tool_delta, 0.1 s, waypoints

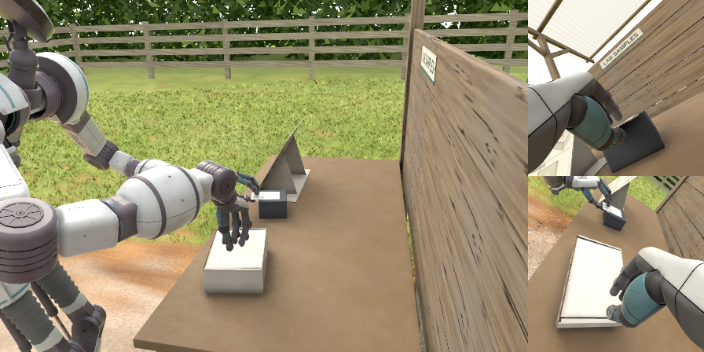R -106 602 1111, -2 100 -4, 45 4 89, 18, tips 22 38 153, 30 77 154, 6 77 155. L -66 677 1631, 86 51 -3, -50 86 2, 15, tips 22 -40 153, 30 -76 155, 6 -76 154. Base. Camera 758, -1 34 94, 100 3 0

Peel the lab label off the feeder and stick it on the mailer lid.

R461480498498498457499t500500500i500500501m500500500 L500501499499501500486t500494500i500508500m500508500 B500500500
